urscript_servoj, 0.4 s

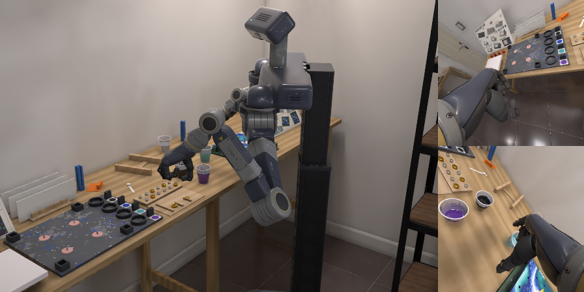R joints 74 2 -17 132 32 -108 -39, 300 -359 134, 0 0 -100, 100 -1 0, 72, tips 15 -12 123, 15 106 124, 6 44 75, -10 40 66, -22 39 59. L joints 98 56 -47 127 74 -105 7, 322 380 274, 0 0 -100, -100 0 0, 15, tips 17 -26 107, 17 -68 108, 6 -44 74, -10 -40 66, -21 -39 60. Torso joints 620. Base. Camera 24 1741 934, 11 -92 -36, -99 -12 0
servoj([1.2950, 0.0379, -0.3054, 2.2970, 0.5615, -1.8817, -0.6817]) # right
rq_move(63) # right
set_thumb([0.015, -0.012, 0.123]) # right
set_index([0.015, 0.106, 0.124]) # right
set_middle([0.006, 0.044, 0.075]) # right
set_ring([-0.010, 0.040, 0.066]) # right
set_little([-0.022, 0.039, 0.059]) # right
servoj([1.7134, 0.9854, -0.8205, 2.2140, 1.2922, -1.8353, 0.1217]) # left
rq_move(215) # left
set_thumb([0.017, -0.026, 0.107]) # left
set_index([0.017, -0.068, 0.108]) # left
set_middle([0.006, -0.044, 0.074]) # left
set_ring([-0.010, -0.040, 0.066]) # left
set_little([-0.021, -0.039, 0.060]) # left
set_torso([0.620])
set_base([0.000, 0.000, 0.0000])

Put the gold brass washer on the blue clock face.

servoj([0.9023, -0.0492, -0.0121, 2.3473, 0.5044, -1.8255, -0.6527]) # right
rq_move(121) # right
set_thumb([0.015, 0.004, 0.123]) # right
set_index([0.015, 0.093, 0.125]) # right
set_ring([-0.010, 0.041, 0.066]) # right
set_little([-0.021, 0.039, 0.059]) # right
servoj([1.7144, 0.9848, -0.8204, 2.2133, 1.2924, -1.8352, 0.1201]) # left
set_middle([0.006, -0.044, 0.073]) # left
